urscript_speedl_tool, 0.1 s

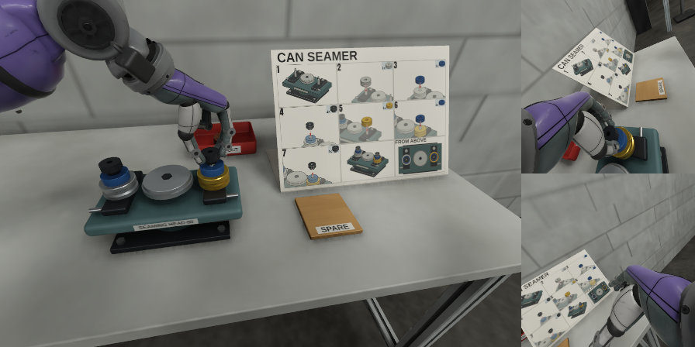R 394 114 187, -64 56 53, 66 4 75, 96, tips 15 -12 123, 21 106 124, 4 106 125, -13 107 122. L -85 201 339, -1 100 0, -70 0 -71, 24, tips 17 -27 124, 24 -66 126, 6 -66 125, -11 -43 56. Base. Camera 342, 0 59 81, 100 0 0

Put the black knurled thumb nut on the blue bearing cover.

speedl(in_tool([0.000, 0.000, 0.000, 0.00, 0.00, 0.00]), a=5) # right
rq_move(0) # right
set_thumb([0.000, 0.000, 0.000]) # right
set_index([0.000, 0.000, 0.000]) # right
set_middle([0.000, 0.000, 0.000]) # right
set_ring([0.000, 0.000, 0.000]) # right
speedl(in_tool([0.001, 0.005, 0.000, 0.00, 0.01, 1.92]), a=5) # left
rq_move(230) # left
set_thumb([0.000, 0.000, 0.000]) # left
set_index([0.000, 0.000, 0.000]) # left
set_middle([0.000, 0.000, 0.000]) # left
set_ring([0.000, 0.000, 0.000]) # left
set_base([0.000, 0.000, 0.00])
